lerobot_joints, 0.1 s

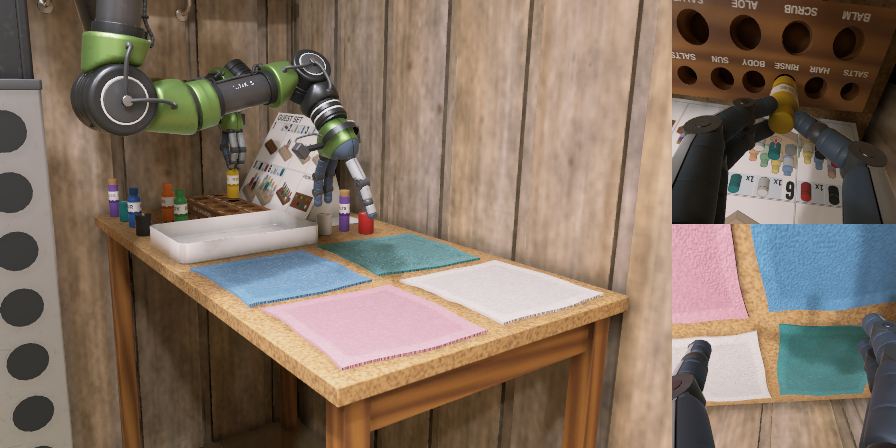R joints -2 -16 118 -40 -93 -90, 399 -280 948, 17 0 -98, 0 100 0, 126, tips 0 -75 146, 12 74 147, -12 74 147. L joints 13 7 94 -37 -90 -108, 498 383 940, 0 -3 -100, 2 100 -3, 12, tips 0 15 144, 12 -14 146, -12 -14 146. Torso joints 763. Base. Camera -261 -1185 1167, 56 80 -22, 82 -58 1
{"right_j1.pos": -2.3, "right_j2.pos": -15.6, "right_j3.pos": 117.6, "right_j4.pos": -40.4, "right_j5.pos": -92.9, "right_j6.pos": -89.7, "right_grip.pos": 100, "right_thumb_x.pos": 0.0, "right_thumb_y.pos": -74.9, "right_thumb_z.pos": 145.6, "right_index_x.pos": 11.5, "right_index_y.pos": 73.7, "right_index_z.pos": 146.7, "right_middle_x.pos": -11.5, "right_middle_y.pos": 73.7, "right_middle_z.pos": 146.7, "left_j1.pos": 13.4, "left_j2.pos": 7.0, "left_j3.pos": 94.1, "left_j4.pos": -36.7, "left_j5.pos": -89.7, "left_j6.pos": -107.9, "left_grip.pos": 9, "left_thumb_x.pos": 0.0, "left_thumb_y.pos": 15.0, "left_thumb_z.pos": 144.5, "left_index_x.pos": 11.5, "left_index_y.pos": -13.7, "left_index_z.pos": 146.3, "left_middle_x.pos": -11.5, "left_middle_y.pos": -13.8, "left_middle_z.pos": 146.3, "t1.pos": 763.0, "forward.pos": 0.0, "left.pos": 0.0, "turn_left.pos": 0.0}

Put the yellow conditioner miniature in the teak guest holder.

{"right_j1.pos": -2.3, "right_j2.pos": -15.5, "right_j3.pos": 117.6, "right_j4.pos": -40.4, "right_j5.pos": -92.9, "right_j6.pos": -89.7, "right_grip.pos": 100, "right_thumb_x.pos": 0.0, "right_thumb_y.pos": -74.8, "right_thumb_z.pos": 145.6, "right_index_x.pos": 11.5, "right_index_y.pos": 73.6, "right_index_z.pos": 146.8, "right_middle_x.pos": -11.5, "right_middle_y.pos": 73.6, "right_middle_z.pos": 146.8, "left_j1.pos": 13.3, "left_j2.pos": 7.0, "left_j3.pos": 93.7, "left_j4.pos": -36.7, "left_j5.pos": -89.5, "left_j6.pos": -107.6, "left_grip.pos": 0, "left_thumb_x.pos": 0.0, "left_thumb_y.pos": 3.4, "left_thumb_z.pos": 139.7, "left_index_x.pos": 11.5, "left_index_y.pos": -3.8, "left_index_z.pos": 142.3, "left_middle_x.pos": -11.5, "left_middle_y.pos": -4.0, "left_middle_z.pos": 142.6, "t1.pos": 763.1, "forward.pos": 0.1, "left.pos": 0.0, "turn_left.pos": 0.0}
